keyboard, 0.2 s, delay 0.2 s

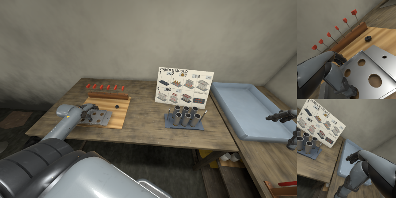R 504 350 182, 1 100 -1, 32 1 95, 96, tips 17 -13 122, 29 106 123, 6 107 125, -18 107 121. L -420 615 459, 1 100 9, -8 9 -99, 77, tips 17 0 124, 28 -94 125, 6 -93 125, -13 -40 67. Base. Head 27 45. Camera 647, 0 70 71, 100 0 0

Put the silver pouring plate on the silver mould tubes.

L> x19 thumb 0 -16 -2 index -1 9 -1 middle 0 9 -2 ring 0 0 -2
